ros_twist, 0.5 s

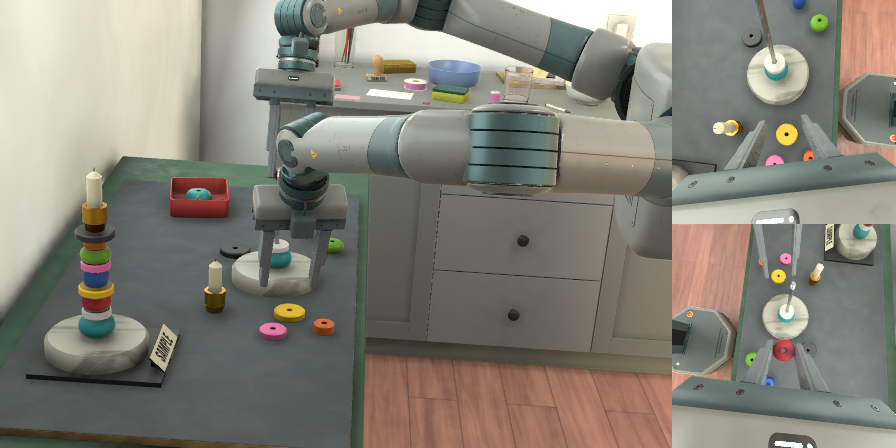R 682 7 161, 0 39 -92, 100 -1 0, 39. L 648 223 70, 11 -38 -92, -96 -28 -1, 64. Camera 487 1752 743, 6 -93 -36, -99 -8 6

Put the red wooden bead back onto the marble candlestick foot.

right_twist: {linear: {x: -0.001, y: 0.150, z: 0.084}, angular: {x: 0.00, y: 0.00, z: 0.00}}
right_gripper: {position: 0.033}
left_twist: {linear: {x: -0.005, y: 0.011, z: -0.004}, angular: {x: 0.00, y: 0.00, z: 0.00}}
left_gripper: {position: 0.064}
